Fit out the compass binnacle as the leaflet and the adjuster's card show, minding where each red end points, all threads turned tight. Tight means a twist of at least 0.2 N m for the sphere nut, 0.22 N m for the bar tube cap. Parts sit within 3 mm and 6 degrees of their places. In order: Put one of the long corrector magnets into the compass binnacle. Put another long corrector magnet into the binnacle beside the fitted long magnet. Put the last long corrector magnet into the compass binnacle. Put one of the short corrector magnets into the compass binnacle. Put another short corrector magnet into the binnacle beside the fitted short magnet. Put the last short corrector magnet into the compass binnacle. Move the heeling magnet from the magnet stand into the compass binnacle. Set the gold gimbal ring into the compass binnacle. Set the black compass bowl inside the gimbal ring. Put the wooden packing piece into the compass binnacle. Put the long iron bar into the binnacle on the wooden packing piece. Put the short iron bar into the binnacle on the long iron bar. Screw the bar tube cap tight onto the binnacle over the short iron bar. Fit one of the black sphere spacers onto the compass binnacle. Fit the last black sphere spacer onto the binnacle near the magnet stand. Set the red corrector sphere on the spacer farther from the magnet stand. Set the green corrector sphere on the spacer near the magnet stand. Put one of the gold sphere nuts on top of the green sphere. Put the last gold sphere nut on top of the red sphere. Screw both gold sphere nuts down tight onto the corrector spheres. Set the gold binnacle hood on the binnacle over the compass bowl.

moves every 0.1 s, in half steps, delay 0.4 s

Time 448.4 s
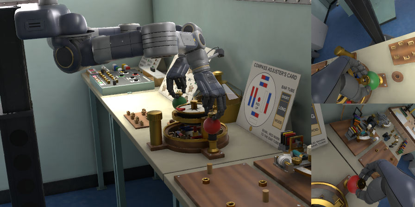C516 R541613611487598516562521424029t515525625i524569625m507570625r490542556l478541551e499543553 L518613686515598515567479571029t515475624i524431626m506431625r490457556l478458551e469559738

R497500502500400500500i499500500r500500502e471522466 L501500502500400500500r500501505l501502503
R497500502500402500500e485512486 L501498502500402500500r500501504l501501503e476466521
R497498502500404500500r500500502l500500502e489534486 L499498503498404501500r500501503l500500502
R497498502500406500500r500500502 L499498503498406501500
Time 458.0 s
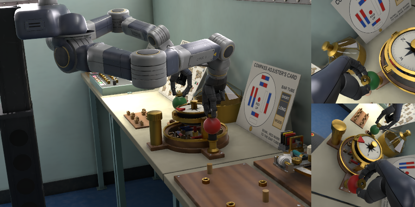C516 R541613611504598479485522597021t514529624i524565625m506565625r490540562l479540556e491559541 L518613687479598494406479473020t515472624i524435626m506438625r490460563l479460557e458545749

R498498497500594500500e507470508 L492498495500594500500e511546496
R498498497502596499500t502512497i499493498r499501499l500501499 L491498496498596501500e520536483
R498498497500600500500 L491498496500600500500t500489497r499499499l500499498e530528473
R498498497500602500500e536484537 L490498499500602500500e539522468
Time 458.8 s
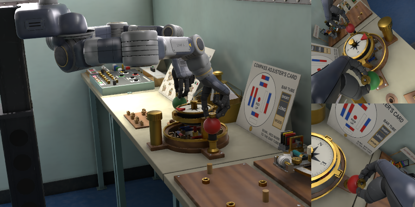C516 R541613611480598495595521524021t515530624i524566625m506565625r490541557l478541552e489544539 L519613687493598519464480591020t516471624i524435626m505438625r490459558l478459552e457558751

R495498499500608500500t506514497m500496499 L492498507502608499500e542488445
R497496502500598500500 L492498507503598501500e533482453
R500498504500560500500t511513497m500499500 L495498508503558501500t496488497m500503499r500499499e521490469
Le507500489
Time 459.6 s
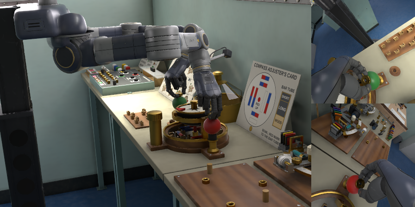C516 R540613610495598519525520405018t509530624i524565625m506561624r490543556l478542551e503545558 L518613686519598506591480537020t518472625i524435626m506439625r490458556l478458551e472558733

hold
Ri498491497 Lt496488496
Rt509510498i498493498 Lt497490497i499506498m500502499
R504498502t503504499i499497499 L498498504t499496499i500502499m500501500
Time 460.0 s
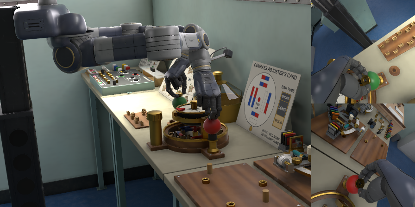C516 R540613610495598519524520405018t510530624i524565625m506562624r490543556l478542551e503546558 L518613686520598506591480536020t517472625i524436626m506439625r490457556l478458551e472558733

R506498503503498501500t500499500i500501500m500501500 L499498505502498499500t500501500i500499500m500499500
R505498504503496501500t501498500i501503500m500502500 L499496505502496499500t500502500i500498500m500498500
R503498505502490499500t502498500i501504500m500504500 L499496505501490502500t500503500i500497500m500497500
R500498504496468498500t502497500i500505500m500505500 L499500505497468506500t500504500i500496500m500496500
R499500505488442495500t503495500m500507500r500499502l500500502 L499502503493442511500i500496500m501493500r500501502l500501501e489516516
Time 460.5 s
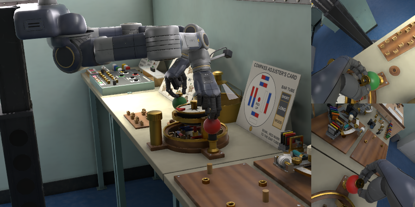C516 R540613610495598518524519405018t511530624i524565625m506561624r490543556l478542551e503546558 L518613686519598506591480536020t517472624i524435626m506439625r490457556l478458551e472558733

R497502506485430490500t504495500m500505501r500498506l501498505 L499502503489430513500t499502500m501493500r500502506l501502505
R496500505487428489500t504498500r500499505l501496505e485476483 L499500503487428513500t499500500i500499500m501496500r500502505l500501504
R495498503488428488500t502500500i500499500r500499503l501498505 L498500501486428511500l501501506e466524541
R494500501489432486500r500498503l500500503 L498500501485432509500m500501500r500502503
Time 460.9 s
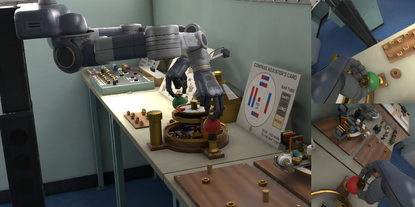C516 R541613611493599515541517410027t511526624i524570625m506566624r490543556l478542551e503545558 L518613687515599508583483553029t517476624i524431626m506434625r490457556l478458551e472559734

R494500501494456490500r500498503l500500503 L498498501489456504500t499500500r500502503l501501504
R496500500498484497500r500499503 Lr500501503l500500502
Rr500500502 Lr500500502
R500500500 Ll500500501
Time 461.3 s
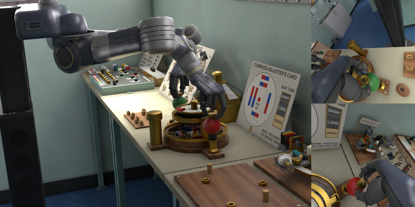C516 R541613611497600502583503445033t515523624i524571625m506570625r490541561l479539557e499540554 L518613687502600503544497590033t516477624i524429626m507429625r490459561l478460556e466564741

Rr500501501 Lr500499501
Rr500501501 Lr500499501
Lr500499501
R496498500 L496500500
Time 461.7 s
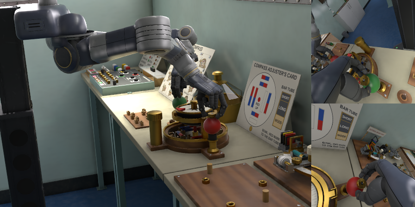C516 R541613611500600499590499456032t515523624i524570625m506570625r490539565l478539559e497539550 L518613687500600499532501595033t515477624i524429626m507430625r490461564l478461559e462567745

hold
R497498499
L497498499
hold
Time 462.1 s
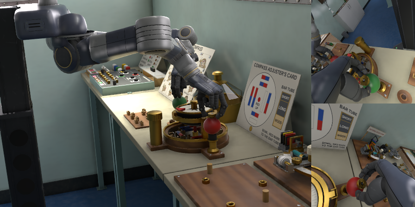C516 R541613611500600499590499456032t515523624i524570625m506570625r490540566l478539559e497539550 L518613687500600499532501595033t515477624i524429626m507430625r490460566l479461560e462567745

Rt500505500i500495500m500495500 Lt500495500i500506500m500505500
R500500500
R501500502t500505500i500495500m500495500 L498498501t500495500i500506500m500505500
Rt500505500i500495500m500495500 Lt500498500i500507500m500505500
Rt501500500i500495500m500495500 Lt500501500i500506500m500505500
Rt501501500i499499500m500499500 Lt500496499i499503499m500502499
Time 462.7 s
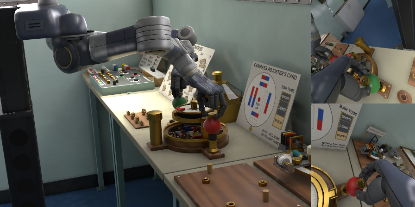C516 R541613611500600499590499456028t515525624i524568625m506568625r490540566l478539559e497539550 L518613687500600499532501595028t515475624i524432626m507432625r490460566l479461560e462567745

Rt501511497i499496498m500495498r500500499 Lt501483495i498507497m499506497r500500498l500500498
Rt502523493i498491497m500491496r500500497l501500498 Lt503472490i498511495m499510495r500500497l501500497
Rt503531488i498486495m499486493 Lt503469488i498514494m499513494
Rr500500497l501501497 Li497515495r500500497l501499497
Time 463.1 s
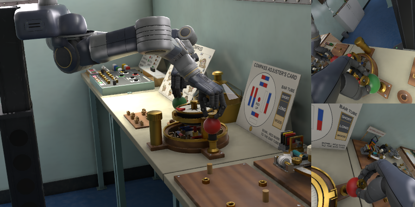C516 R541613611500600499590499456022t515527625i524563626m506564626r490540566l478539559e497539550 L518613687500600499532501595022t515474625i525438626m507436626r490460566l479461560e462567745

Ri498485495m499485494r500500497 Lt503472489i497515495r500500497
Rm500486494l501500498 Lm500513494l500500498
R498496501500504500500i497485495r500500497l500500498 L497496499500504500500r500500497l500500498
R498496501500516500500 L497496499500514500500
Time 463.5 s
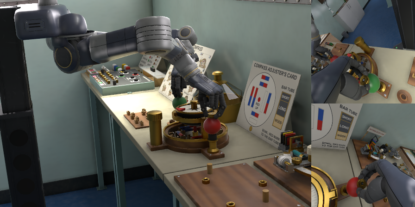C516 R541613611500600499590500456018t514530624i524563625m506564625r490540563l479539557e497539550 L518613687500600499532501595018t515470624i525437625m506436625r490460563l479461557e462567745

R497496499500524500500r500501497l500500498e515500521 L496496500500522500500r500499497l500499498
R497496499500526500500 L496496500500526500500
R496496498500526500500t506529489r500501498l500501498 L496496500502526499500
R496496498500526500500 L494496501502526499500i497516494r499499499l500499498
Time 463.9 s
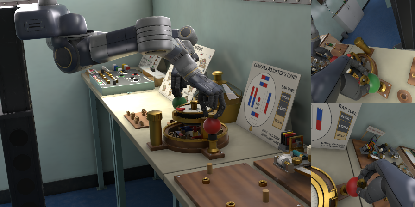C516 R541613611500600499589500455018t514530624i525563625m506563625r490540561l479540555e497539551 L518613687500600499533501594018t515470624i524437625m506436625r490460560l479460555e462567745

R496496498499526498500 L494496501500526500500
R494496497499526498500r499501499l500501499 L494496501500526500500e521486476
R494496497500526500500 L495496503500528500500t498472489m500512495r500499499
R494496497500526500500t509529489l500501499 L493496504502528499500
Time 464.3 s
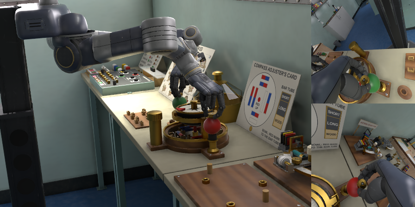C516 R541613611500600500578500437018t511530624i524562625m506564625r490541558l479540553e500540555 L518613687500600499552500586018t518470624i524437626m506437625r491459557l479459553e466566741

R494496497500526500500r500501499e511502522 L493496504502526499500t496473489r500499499
R494496497498528501500 L493496504500526500500
R494496497498522501500 L493496504500522500500
R494496497500512500500 Lt495473489m500511495
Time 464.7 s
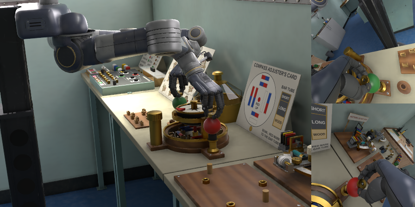C516 R541613611501600500566500425018t511530624i524562625m506564625r490542557l478541552e503542559 L518613687500600499566501575018t519470624i523437626m506438624r490458557l478459551e469564736

Rt511529489
hold
Lt494473489
R496498500500500500500 L496498500500500500500
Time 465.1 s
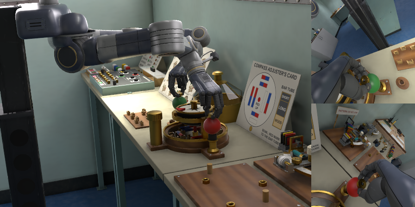C516 R541613611500600500551500414018t511530624i525562625m506563625r490543556l478542551e505543563 L518613687500600499579501561018t519470624i523437625m506438625r490457556l478458551e472563732

hold
Lt493473489
hold
R497498499500500500500t511529488m499485493 L496498500500500500500
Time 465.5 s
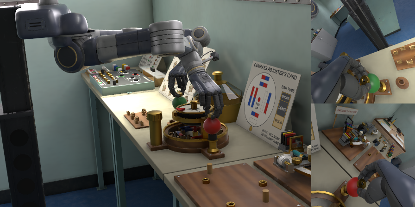C516 R541613611501600500550500414018t512530624i525562625m506564625r490543556l478542551e505543563 L518613687500600499579501561018t519470624i523437625m506438625r490457556l478458551e472563732

Lt492473489i498515495
hold
R496498500
Rt505522492i497489496m500489495 Lt497480493i499511496m500509496
R494496497t501507498i499496499m500496499 L494496501t497493498i500504499m500503499
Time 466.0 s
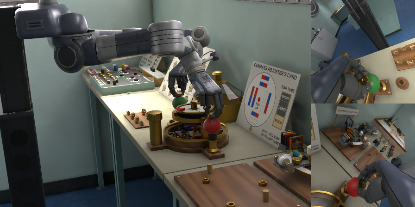C516 R541613611501600500551500414018t512530624i525562625m506564625r490543556l478542551e505543563 L518613687500600499578501562018t518470624i523437625m506438625r490457556l478458551e472563732

R492494495498500501500t500499500i500501500m500501500 L494494501502502499500t500501500i500499500m500499500
R491494496498498501500t500498500i500502500m500502500 L495494503502498499500t500502500i499497500m500498500
R492496498498490501500t500498500i500503500m500504500 L494494501502492499500t500503500i499496500m500497500
R497498499500468500500t499497500i500503500m500505500 L497498499500468500500t500504500i499496500m500497500
R501500502500446500500t499495500i499505500r500500503l501498502e481484467 L501502497500444500500t498505500i500495500m501495500r500500503l500500503
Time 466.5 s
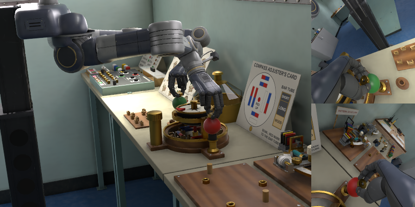C516 R541613611501600500551500414018t516530624i524562625m505564625r490543556l478542551e505543563 L518613687500600499578501562018t518471624i524438625m505437625r490457556l478458551e472563732

R502500503500436500500t499496500i499505500m501503500r500499504l500499503 L499502498500436500500t498503500m501496500r500501504l500501503
R499498503500434500500t499498500i499503500r500498507l501498506 L497500499500434500500t498501500r500502507l501502506e458510551
R496498500500434500500r500499504l500500504e463506441 L498498501500434500500r500501504l500501504
R496498500500438500500r500500504l500499502e462522439 L498496501498440501500t499500500r500499503l500500503
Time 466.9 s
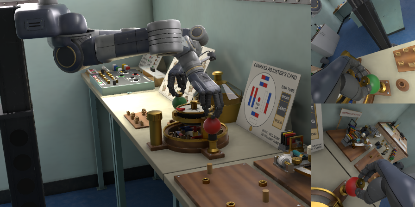C516 R540613611500600500561500421025t516526624i525566626m505568625r490543556l478542551e503542560 L518613687500600500571500571026t518474624i523433626m505434625r490457556l478458551e471564735

R498498501502462499500r500500502l500500502 L497498499497462499500r500500502l500500502
Rr500500502 Lr500500502
R500498500500498500500r500500502
Rl501500501 Lr500501501l501500501
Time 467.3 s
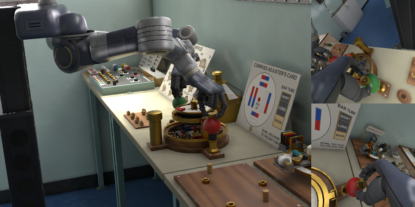C516 R541613611500600499589500454033t515523624i524571626m506570625r490541561l478540555e496540549 L518613687500600500534500594032t516477624i523430625m506430625r490459561l478460555e461566746

Rr500499501 Lr500501501
R496498500t500504500i500495500m500495500r500499501l501499501 Lt499497500i500504500m500504500r500501502l501501501
R496500500t500505500i500494500 Lt499496500i500505500m500505500
R498502501i500494500m500495500 L497500502t500496500i500505500
